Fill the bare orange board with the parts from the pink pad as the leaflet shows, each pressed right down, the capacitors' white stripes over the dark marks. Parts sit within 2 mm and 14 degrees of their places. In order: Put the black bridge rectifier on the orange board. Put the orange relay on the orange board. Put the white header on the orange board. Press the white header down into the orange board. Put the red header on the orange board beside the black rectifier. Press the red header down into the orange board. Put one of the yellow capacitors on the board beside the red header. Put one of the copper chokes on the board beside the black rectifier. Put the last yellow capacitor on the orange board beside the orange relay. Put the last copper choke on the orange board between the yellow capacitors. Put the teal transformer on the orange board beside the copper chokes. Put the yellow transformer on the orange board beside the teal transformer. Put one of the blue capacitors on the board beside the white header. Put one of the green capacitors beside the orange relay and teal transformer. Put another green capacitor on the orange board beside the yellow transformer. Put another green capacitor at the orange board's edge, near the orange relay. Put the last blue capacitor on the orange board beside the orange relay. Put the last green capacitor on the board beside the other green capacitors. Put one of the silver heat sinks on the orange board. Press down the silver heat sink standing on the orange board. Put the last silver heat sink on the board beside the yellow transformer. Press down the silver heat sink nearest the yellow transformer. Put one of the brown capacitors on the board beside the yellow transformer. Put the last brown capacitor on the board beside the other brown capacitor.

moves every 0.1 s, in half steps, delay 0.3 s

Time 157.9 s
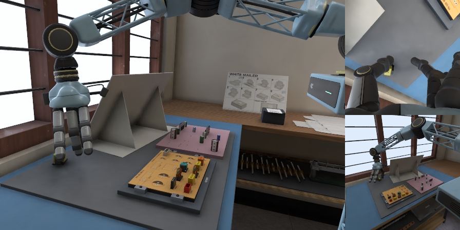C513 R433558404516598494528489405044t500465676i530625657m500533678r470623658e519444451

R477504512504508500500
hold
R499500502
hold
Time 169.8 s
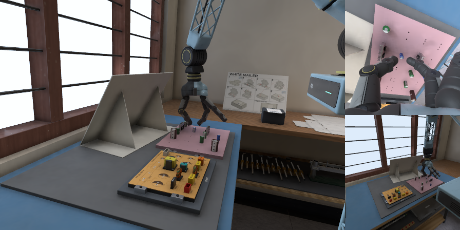C513 R526561498509600499599491495021t500476676i530625657m500521678r470625657e550390451

R501504498
R500512496
R502520496
R500522500
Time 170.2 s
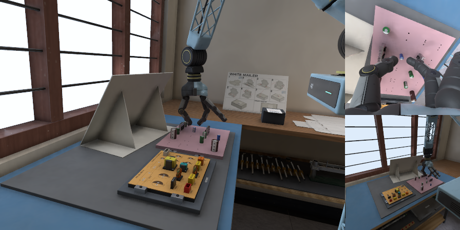C513 R526561498509600500599491495021t500476676i530625657m500521678r470625657e550390452

R499520502
R500514500
R500508500t500504500m500496500
Rt500505500m500495500
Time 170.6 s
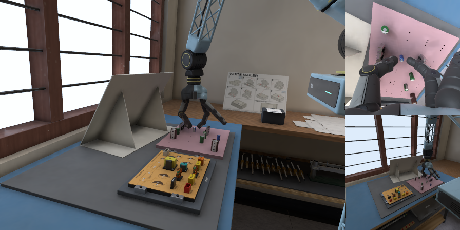C513 R526564497509600500599491495021t500476676i530625657m500521678r470625657e548392453

R500500500t500505500m500495500
Rt500505500m500496500
Rt500503499i500499501m500495498r500499501
Rt500501500i500499500m500499500r500499500
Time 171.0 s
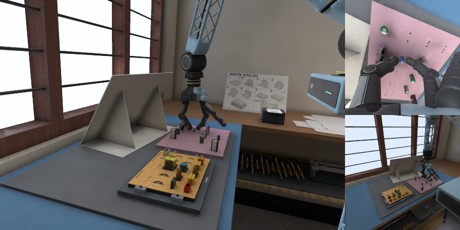C513 R526566498509600500599491495014t500480676i530625657m500517678r470625657e547394454

Rt500503499m500495498r500499501
Rt500506498i500497502m500491497r500495504
Rt500510496i500495504m500485494r500492506
Ri500494505
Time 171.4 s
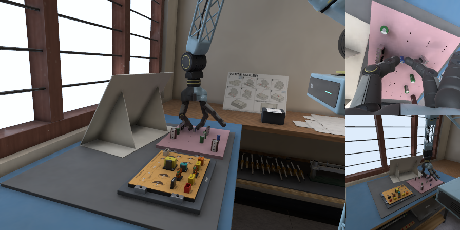C513 R526566497509600500599491495010t500482676i530623659m500515678r470623658e547393454

R500498500i500495504r500492506
R500492500i500496503r500492505
R500484500r500492505
R500474500i500497502r500492505
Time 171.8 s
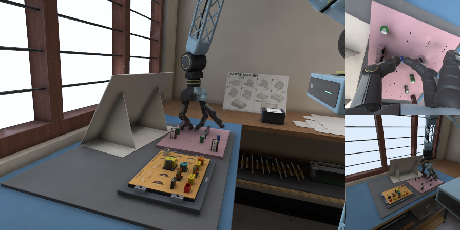C513 R526566497509600500599491495007t500483675i530613667m500514677r470616663e547393454

R498458495500494500500r500493504
R496438485499484502500r500493504e538454477
R488422467497466501500i500499501r500493504e552440470
R482418446495444502500e560436467
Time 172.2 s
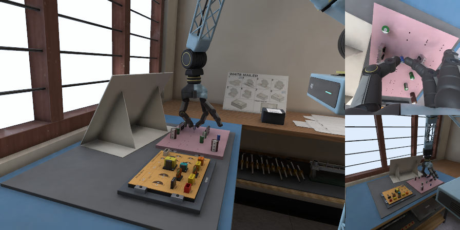C513 R526562497509600500599491495007t500483675i530609670m500514677r470607670e549391452

R474428430494428504500r500494503
R471446422494418504500r500495503
R471468420494416504500
R471488422496416505500
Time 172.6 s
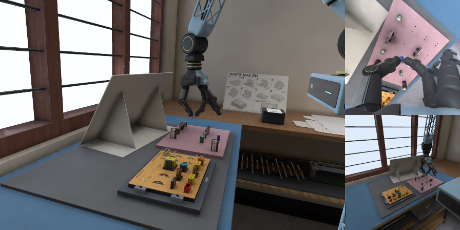C513 R523547489507600500597493525007t500483675i530607671m500514677r470599674e558380446

R471498422496416505500
R471500420497416503500
R471500422498418504500
R471500422498418506500
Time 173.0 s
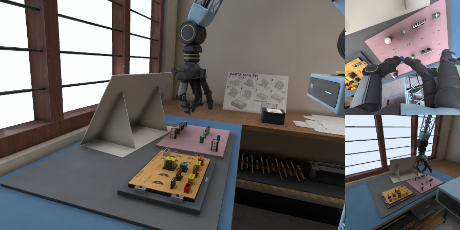C513 R517541473504600501566497575007t500483675i530606672m500514677r470595676e566373442

R471500422498416506500e506498507
R471498422498416506500
R471500420500418504500
R471500420500418504500
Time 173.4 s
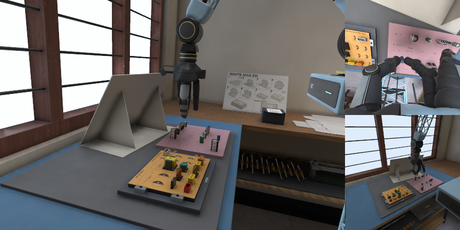C513 R511541457501600501513499599007t500483675i530606672m500514677r470595676e567372440

R471506420500416504500
R470514424502416505500
R471530422503418503500
R471550420505418504500
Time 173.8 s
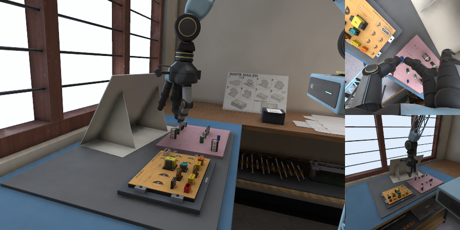C513 R505541441497600501455498589007t500483675i530606672m500514677r470595676e567372439

R471564422505418504500
R472568425504420506500e437550479
R478558436505434504500e447544481
R486542457503454503500e464532482
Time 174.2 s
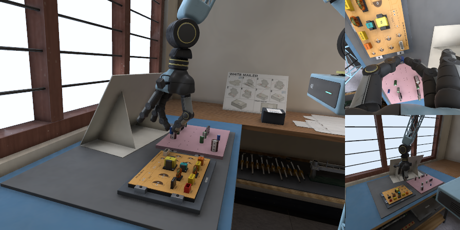C513 R499549425494600501413495548007t500483675i530606672m500514677r470595676e560377436

R491522474501474503500
hold
hold
R500500500499500502500
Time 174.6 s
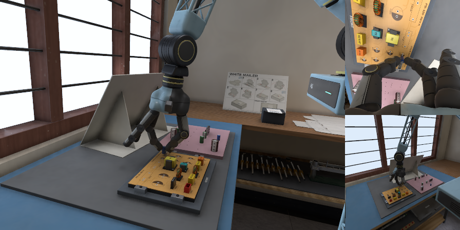C513 R495559414492600501401492508007t500483675i530606672m500514677r470595676e549386432

R500500500
R500500500500500500500
hold
hold
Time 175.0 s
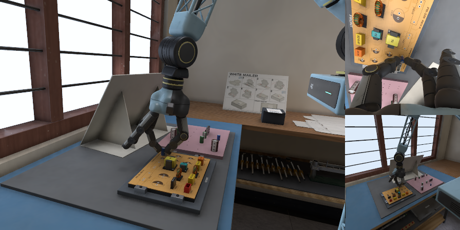C513 R495560413491600500401491505007t500483675i530606672m500514677r470595676e548387431

R498502499501500498500
R497504501503500499500
R497504501
hold
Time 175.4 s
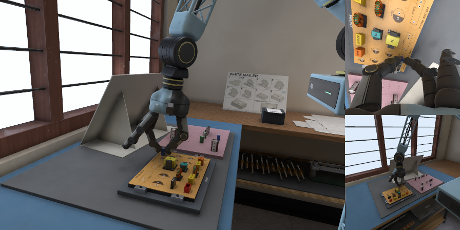C513 R495560413491600500401491505007t500483675i530606672m500514677r470595676e548387431

hold
hold
hold
R501502503
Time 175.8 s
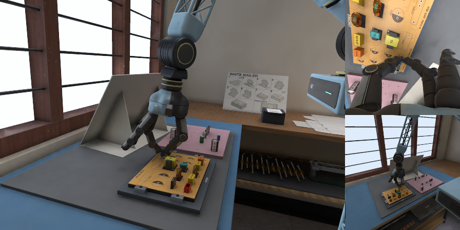C513 R494560413492600501400492505007t500483675i530606672m500514677r470595676e547387430

R501504503
R499506502
R500504500
R500506500
R500506500
